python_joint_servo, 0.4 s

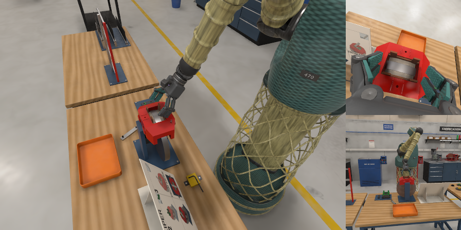R joints 130 -10 -29 139 -22 44 -138, 579 -430 349, 56 -25 -79, -40 -92 0, 101. Torso joints 801. Base. Camera 986 34 944, -51 -47 -72, -68 73 1
arm.servo_j([2.272, -0.173, -0.503, 2.420, -0.385, 0.765, -2.409])
arm.gripper.move(0.101)
torso.move(0.801)
base.move(0.000, 0.000, 0.000)

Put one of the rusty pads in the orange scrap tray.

arm.servo_j([2.247, -0.166, -0.497, 2.412, -0.364, 0.781, -2.423])
